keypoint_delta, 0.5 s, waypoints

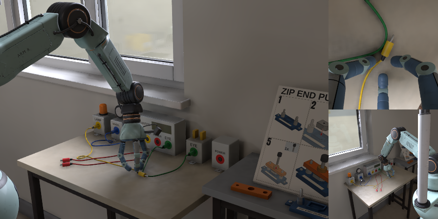R -119 627 1342, 5 94 -34, -71 -21 -67, 29, tips 0 -22 147, 20 11 147, -19 11 147. Base. Camera 653, -1 30 95, 100 3 0

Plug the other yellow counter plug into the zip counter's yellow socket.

R520510479500498498506501504t500500500i501500500m500500500 B500500500
